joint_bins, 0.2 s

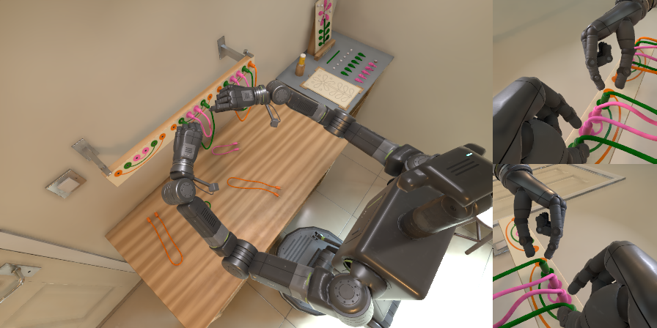R joints 73 18 -42 76 88 -32 -55, 655 23 473, 73 53 -44, -4 67 74, 9, tips 17 30 124, 16 62 125, 7 45 63, -10 43 56, -22 42 51. L joints 62 17 -7 78 82 -59 -67, 656 134 471, 76 -49 -44, 1 67 -74, 9, tips 13 -31 124, 16 -65 126, 7 -44 67, -10 -41 60, -22 -40 54. Torso joints 333. Base. Camera 207 368 1100, 32 -35 -88, -77 -64 -2

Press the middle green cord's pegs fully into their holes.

124 134 127 136 124 128 137 23 127 129 128 127 129 128 128 128 132 128 128 130 128 126 132 124 131 130 131 132 124 130 22 129 128 128 127 129 128 128 128 130 128 128 128 128 128 128 128 128 128 128
